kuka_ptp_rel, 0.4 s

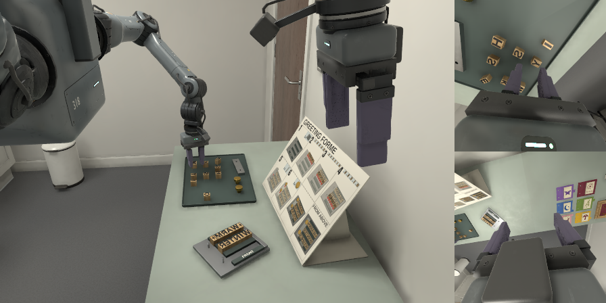R joints -26 141 33 97 -70 37 134, 512 -358 532, 15 -1 -99, -1 -100 1, 94. L joints 78 81 -123 113 -48 -18 -135, 281 438 76, 0 0 -100, -94 -33 0, 34. Torso joints 699. Base. Camera 348 -714 697, 4 89 -45, 100 -6 -2

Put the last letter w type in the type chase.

L: PTP_REL {A1 -1.72, A2 4.89, A3 0.00, A4 -8.26, A5 3.50, A6 6.35, A7 -25.54}
